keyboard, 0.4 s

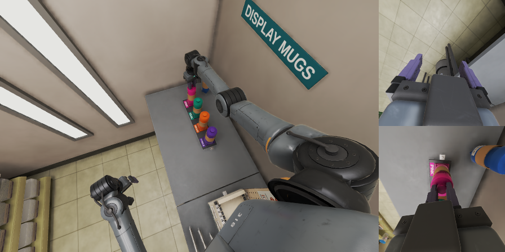R 16 726 631, -1 100 0, 83 0 56, 24. L -311 769 11, 0 100 0, 70 0 72, 94. Base. Head -46 65. Camera 1738, 0 91 42, 100 0 0

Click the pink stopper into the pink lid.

R> r12 x9
